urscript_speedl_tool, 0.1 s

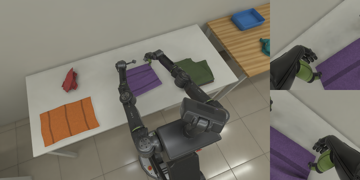R 88 1219 850, -5 99 -10, -41 7 91, 42, tips 15 18 124, 21 75 125, 4 75 126, -13 75 122, -27 78 109. L -119 1213 775, 10 99 -5, 31 -8 -95, 41, tips 15 -19 125, 21 -75 126, 4 -75 125, -13 -76 121, -27 -77 110. Base. Camera 2066, -2 90 43, 100 2 0

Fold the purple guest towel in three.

speedl(in_tool([0.000, -0.003, -0.001, 0.00, 0.00, 0.00]), a=5) # right
rq_move(143) # right
set_thumb([0.000, 0.000, 0.000]) # right
set_index([0.000, 0.000, 0.000]) # right
set_middle([0.000, 0.000, 0.000]) # right
set_ring([0.000, 0.000, 0.000]) # right
set_little([0.000, 0.000, 0.000]) # right
speedl(in_tool([0.000, 0.000, 0.000, 0.00, 0.00, 0.00]), a=5) # left
rq_move(145) # left
set_thumb([0.000, 0.000, 0.000]) # left
set_index([0.000, 0.000, 0.000]) # left
set_middle([0.000, 0.000, 0.000]) # left
set_ring([0.000, 0.000, 0.000]) # left
set_little([0.000, 0.000, 0.000]) # left
set_base([0.000, 0.000, 0.00])
